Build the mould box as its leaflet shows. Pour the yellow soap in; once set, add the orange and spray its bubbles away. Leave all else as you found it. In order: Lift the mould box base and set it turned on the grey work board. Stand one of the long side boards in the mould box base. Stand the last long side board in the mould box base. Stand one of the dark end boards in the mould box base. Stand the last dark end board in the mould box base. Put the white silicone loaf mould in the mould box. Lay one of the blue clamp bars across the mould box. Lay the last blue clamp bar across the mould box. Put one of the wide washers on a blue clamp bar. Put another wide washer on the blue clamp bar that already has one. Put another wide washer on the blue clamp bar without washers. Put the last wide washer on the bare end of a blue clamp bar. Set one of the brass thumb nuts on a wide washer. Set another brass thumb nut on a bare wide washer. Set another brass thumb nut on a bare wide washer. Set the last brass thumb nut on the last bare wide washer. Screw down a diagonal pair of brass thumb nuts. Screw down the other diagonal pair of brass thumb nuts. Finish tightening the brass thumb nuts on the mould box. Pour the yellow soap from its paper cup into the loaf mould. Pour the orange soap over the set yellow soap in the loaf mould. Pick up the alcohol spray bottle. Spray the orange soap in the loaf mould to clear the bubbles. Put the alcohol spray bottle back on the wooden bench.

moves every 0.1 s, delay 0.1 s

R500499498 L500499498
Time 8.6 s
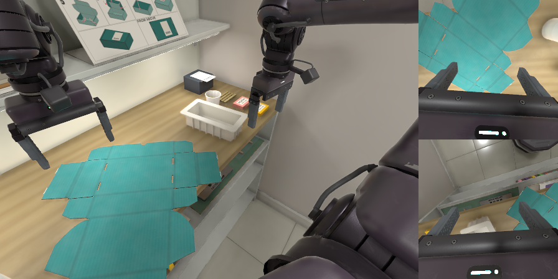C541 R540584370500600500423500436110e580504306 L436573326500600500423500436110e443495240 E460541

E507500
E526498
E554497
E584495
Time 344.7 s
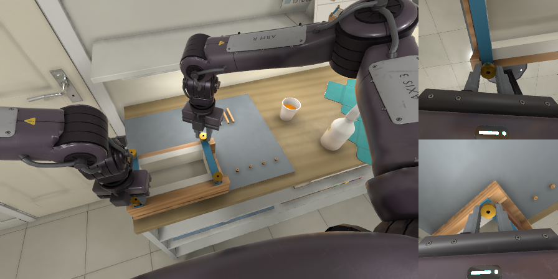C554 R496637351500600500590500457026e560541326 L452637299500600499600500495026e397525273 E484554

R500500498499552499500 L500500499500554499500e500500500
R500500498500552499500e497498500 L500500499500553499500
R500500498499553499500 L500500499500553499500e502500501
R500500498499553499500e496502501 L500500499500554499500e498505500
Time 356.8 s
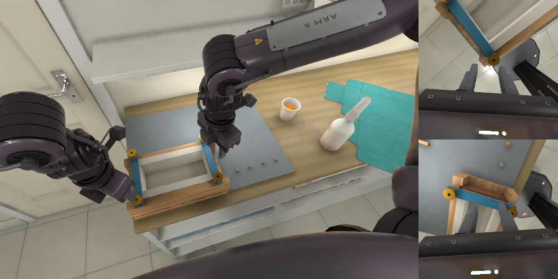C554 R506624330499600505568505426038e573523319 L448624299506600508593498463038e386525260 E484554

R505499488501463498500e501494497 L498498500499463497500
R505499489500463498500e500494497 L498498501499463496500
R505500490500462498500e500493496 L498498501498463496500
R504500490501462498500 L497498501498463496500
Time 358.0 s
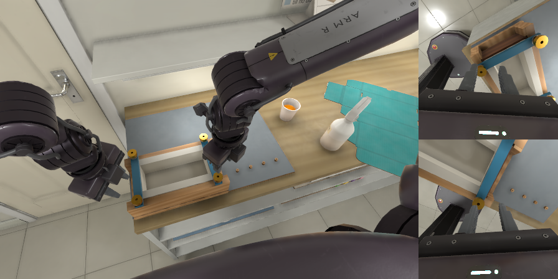C554 R510625320499600505561497579038e574515315 L444624304506599510520489597038e383531258 E484554

R500501496500462498500e500506503 L499501511497463497500
R500502496500463498500e496500501 L499502512497463497500
R500502497500463498500e494496500 L499502512497463497500
R499502496500462498500 L499502514497463498500
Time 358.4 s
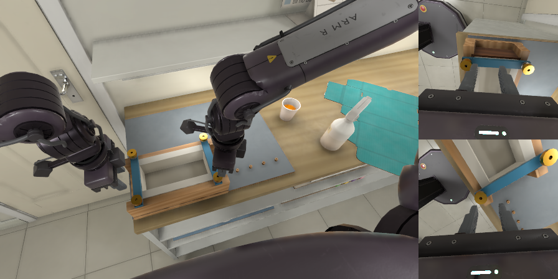C554 R510625318499600504508496600038e573516315 L444624310506599509463494593038e383533260 E484554

R498502496499462499500e499507504 L499502515497463498500
R499502497499462499500e500507504 L499503516497462498500
R499502498500462499500 L500503518497462498500e510502514
R498502497500462499500 L500503519497463499500e513495515
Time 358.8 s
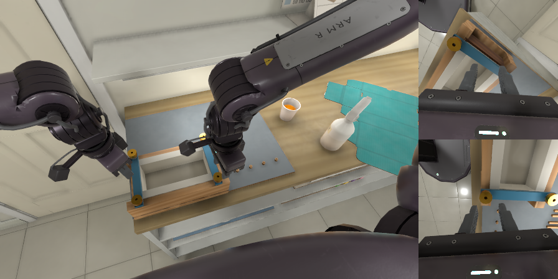C554 R509627317499600503451497587038e572517316 L443626317504600507418500558038e386536265 E484554

R498502496499462499500 L498503519497463499500e515497516
R498502496499463499500e498507504 L498503520497463500500e513503516
R498502497499463499500e498509505 L498503521497463500500e514508517
R499503497499464499500 L499503521497464500500e515507517
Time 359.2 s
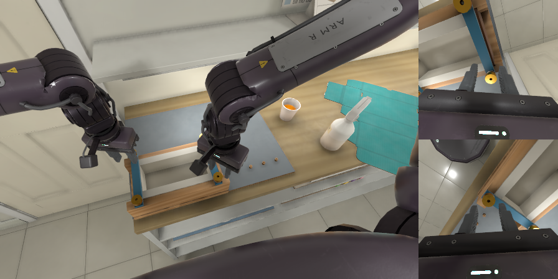C554 R508628316499600501411499547038e570516316 L442627326502600503400502505038e392535272 E484554

R499503496499467499500 L498503519498467501500e518498516
R498502496500474500500 L498502514498475501500e516497513
R499501497500482500500 L499501509499483501500
R500500498500490500500 L499500504500491501500
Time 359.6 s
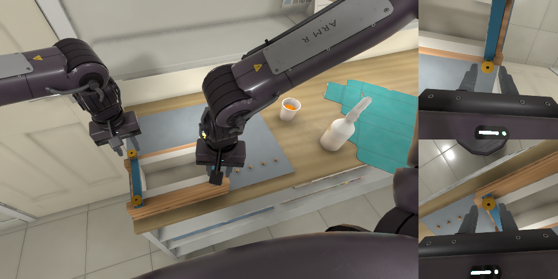C554 R507629315500600500400500503038e568516316 L442629334500600500408500461038e398535278 E484554

L499500500500497500500
hold
hold
R500505499 L501505499
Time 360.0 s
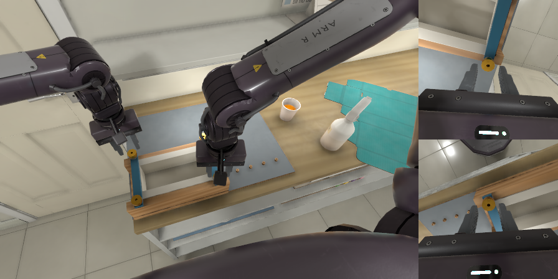C554 R507629315500600500400500497038e567515316 L441629335500600500410500456038e399536279 E484554

R500511500 L500510499
R500513500 L500513499
R500512500 L500512499
R501511499 L500511498
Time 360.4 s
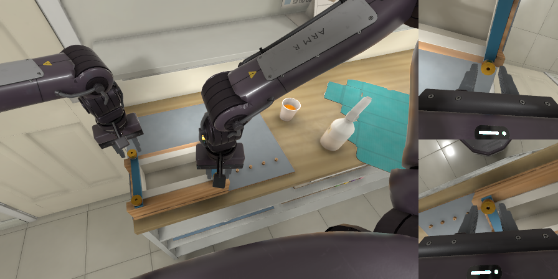C554 R507634315500600500400500498038e566518318 L441634335500600500410500456038e399538279 E484554

R500508498 L500508498
R500504498 L501504499
L501501499
hold
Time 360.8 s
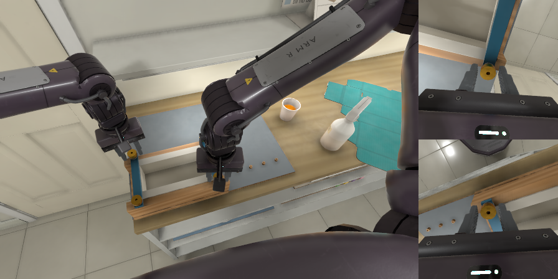C554 R507637315500600500400500498038e564520319 L441637335500600500410500456038e400540280 E484554

R500499499500500500462 L500499499500500500462
hold
hold
hold
hold
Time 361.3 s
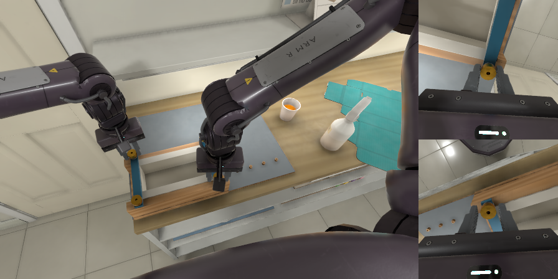C554 R507637315500600500400500498034e564520319 L441637335500600500410500456027e400540280 E484554

hold
hold
hold
R500500499500522500500 L500499499501522500500e504495502
R500500499500544500500 L500499499501544500500
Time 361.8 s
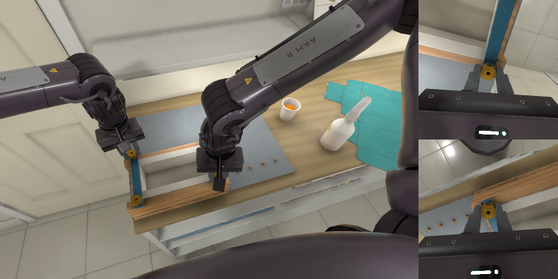C554 R507637315500600500400500502025e564520319 L441637335500600500408500461026e400540280 E484554

R500500499500552500500 L500499499500551500500e506489502
R500500499500552500500 L500499499501552500500
R500500499500552500500 L501499499501552500500e508487502
R500500499500552500500e504509503 L501499499500552500500
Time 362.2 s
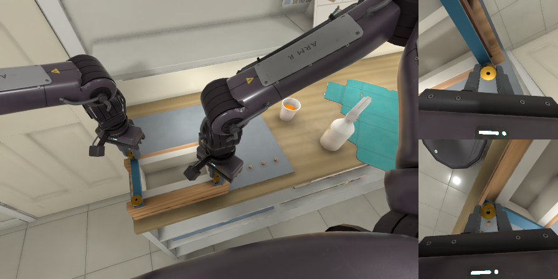C554 R507637315500600500431500572025e567525321 L441637335500600500407500537026e401536280 E484554

R500500499500552500500 L501499499500552500500
R500500499500552500500 L501499498500552500500e503497501
R500500499500552500500 L501500498500552499500e500503501
R500500499500552500500 L501500498500552499500e501501501
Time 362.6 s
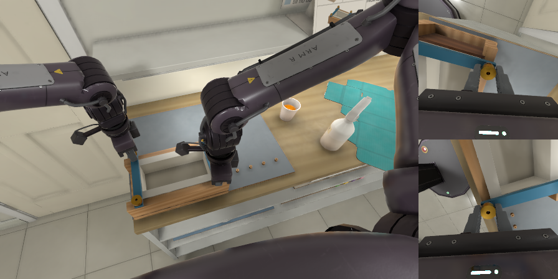C554 R507637315500600500503500600025e569529322 L441637335500600500461500592026e404531281 E484554

R500500499500552500500 L501500498500552500500e502502502
R500500500500552500500 L501500498500552500500
R500500500500552500500 L501500498500552499500e501504502
R500500500500552500500 L501500498500553500500
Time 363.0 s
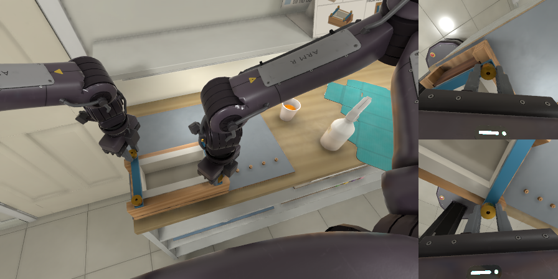C554 R507637315500600500573500568025e572533323 L441637335500600500539500592026e404530281 E484554

R500500500500552500500e502507501 L501500498500552500500e501503502
R500500500500553500500 L501500498499552500500e499505501
R500500500500553500500 L501500498500552500500
R500500500500552500500 L501500498500552500500e502501502
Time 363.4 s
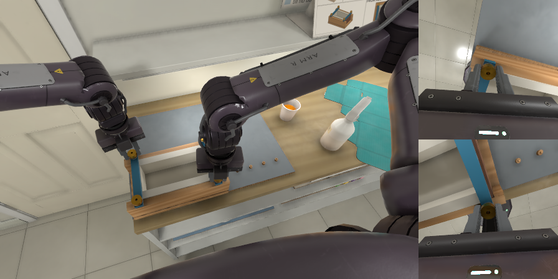C554 R507637315500600500600500495025e573537323 L441637335500600500593500537026e404531281 E484554

R501500500500552500500 L501500498499552500500e501503502
R501500500500552500500 L500500498499552500500e501504502
R501500500500552500500 L500500498500552500500e501502501
R501500500500552500500e498497500 L500500498500552500500e501502501
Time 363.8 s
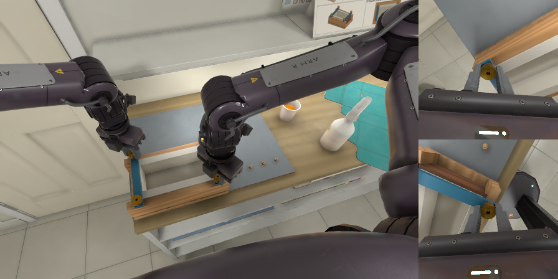C554 R507637315500600499566500425025e574541323 L441637335500600500591500459026e404531281 E484554

R501500500501552500500 L500500498499552500500e501503502
R501500500500553500500 L500500498500552500500e502501502
R501500499500553500500e500503500 L500500498500552500500e503500502
R501500499500552500500e496495500 L500500498500552500500e504500502
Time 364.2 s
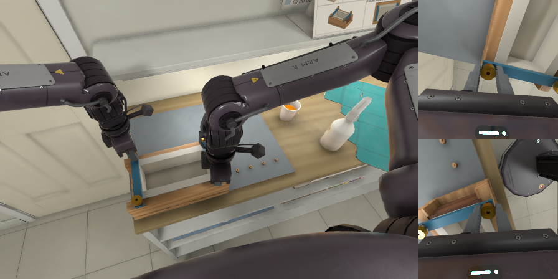C554 R507637315500600500492499400025e575541323 L441637335500600500534500406026e404531281 E484554

R501500499500552500500 L500500498500552500500
R501500499500552499500e499504501 L500500498500553500500
R501500499500552500500 L500500498500553500500
R501500499500548500513 L500500498500548500511
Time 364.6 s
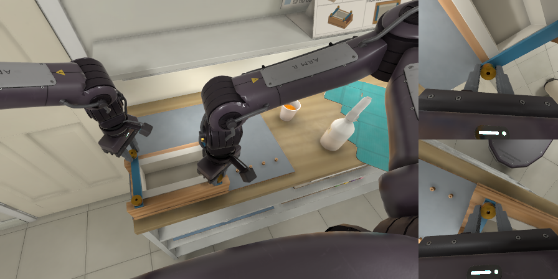C554 R507637315500600500423500436025e575541323 L441637335500600500456500410026e406528281 E484554

R501500499500530499500 L500500498500529500500
L500500498500510500500
R501500499500501500500
hold
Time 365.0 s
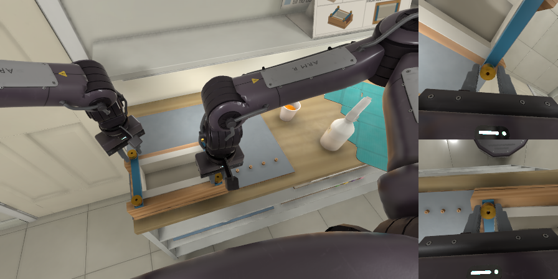C554 R507637315500600500405500468026e575544323 L441638335500600500427500432037e409524281 E484554

R500500499
hold
hold
R500499499500477500500e497494500 L500499499500478500500
R500499499500455500500 L500499499500455500500
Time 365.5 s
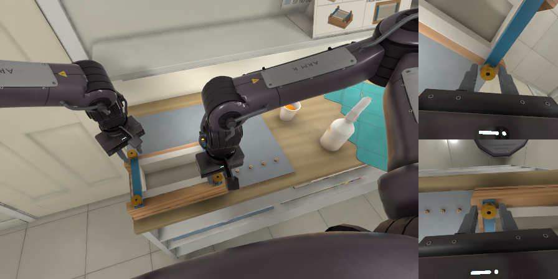C554 R507638315500600500405500467038e575544323 L441638335500600500427500431037e409524281 E484554

R500499498500447500500 L499499499500448500500
R499499498501447500500e495491500 L500499499500448500500
R500499499501447500500 L500500499500447501500
R500499499500447500500 L500500498500447501500
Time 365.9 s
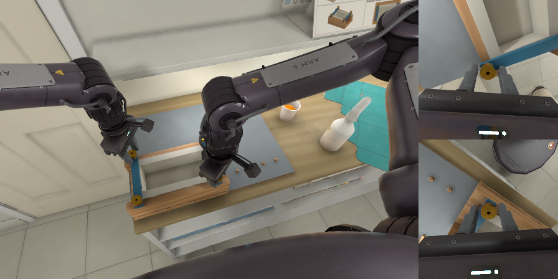C554 R507638315500600500453500412038e574540323 L441637335500600500492500400037e405530281 E484554

R500500499500447500500e496493500 L500499499500447500500
R500499500500446500500 L500499499500448500500
R500499499500446500500e495490499 L500499499500448500500
R500499499501447500500 L500500499500447500500
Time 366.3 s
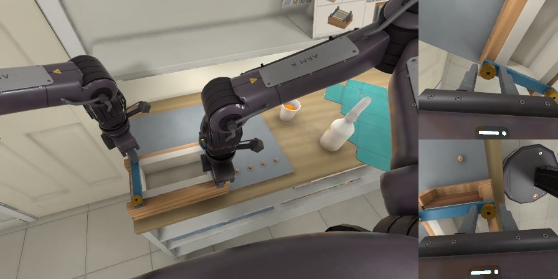C554 R507638315500600500532500405038e573537323 L441638335500600499567499425037e401536281 E484554

R500499498501447500500 L500499498500447501500
R501499499500447500500e495490499 L500499498500447501500e500510500
R501500499500447500500 L501499499500448500500e501502501
R500499499500446500500 L501499499500448500500e501501501
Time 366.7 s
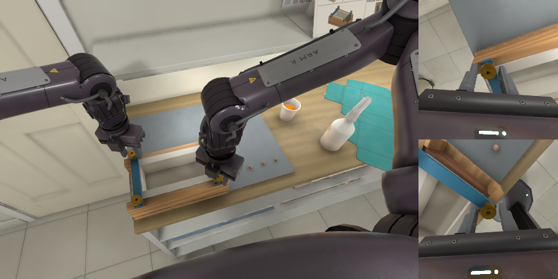C554 R507637315500600500591500458038e571532322 L441637335500600499600500497037e399541280 E484554

R500499498500446500500 L501499499500447501500e503498502
R500499499500447500500 L500500499500447501500
R500500499500447500500 L500499499500448500500e501501501
R500500499500447500500 L500499499500447500500e501500501
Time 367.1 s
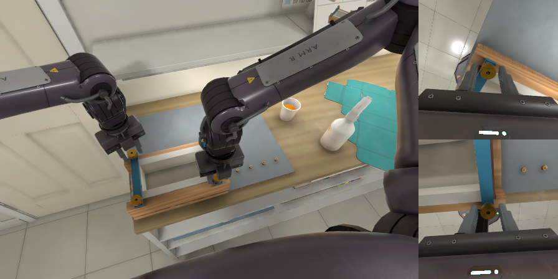C554 R507637315500600500593500538038e569527321 L441637335500600499572500570037e399542280 E484554

R501499499500447500500 L500499499500447500500e501501501
R500499499500447501500e498496499 L500500498500447500500e502501500
R500499499500447501500e501501500 L500499499500448501500e502499502
R500499499500446500500 L500499499500448501500e503500502
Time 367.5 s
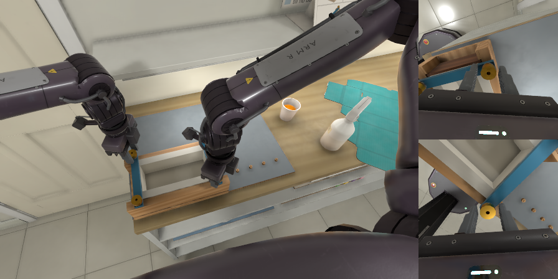C554 R507637315500600500536500593038e567524320 L441637335501600500499500600037e399541280 E484554

R501499499500446500500e498499500 L501499499500447500500e501503501
R500499499500447500500e501503501 L500499499500447500500e501501501
R500500499500447500500 L500499499500447500500e502502502
R500500499500447500500e500502501 L501499499500447500500e502500502
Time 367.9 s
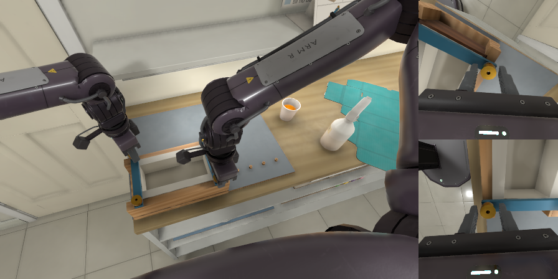C554 R507637315500600500457500590038e567524320 L441637335500600500427500569037e399541280 E484554

R500499499500447500500 L500499498500447500500
R501499499500446500500 L500499498500447500500e500507501
R500499499500446501500 L500500499500447500500
R500499498500450500500 L500500499500451500500
